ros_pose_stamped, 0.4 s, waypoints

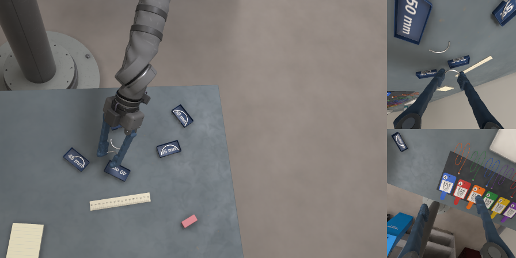R 420 -341 207, 0 0 -100, 2 -100 0, 124. L 714 -74 53, 34 -54 -77, 94 17 30, 34. Camera 982 -226 1110, -18 34 -92, 60 78 17
right_pose: {position: {x: 0.4201, y: -0.3410, z: 0.2065}, orientation: {x: 1.000, y: 0.011, z: -0.001, w: 0.000}}
right_gripper: {position: 0.1240}
left_pose: {position: {x: 0.7144, y: -0.0742, z: 0.0530}, orientation: {x: 0.637, y: 0.691, z: -0.089, w: 0.329}}
left_gripper: {position: 0.0343}

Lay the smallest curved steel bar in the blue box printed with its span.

right_pose: {position: {x: 0.4206, y: -0.3405, z: 0.2065}, orientation: {x: 1.000, y: 0.011, z: -0.002, w: 0.000}}
left_pose: {position: {x: 0.7542, y: -0.0739, z: 0.0467}, orientation: {x: 0.499, y: 0.760, z: -0.156, w: 0.387}}
left_gripper: {position: 0.0320}
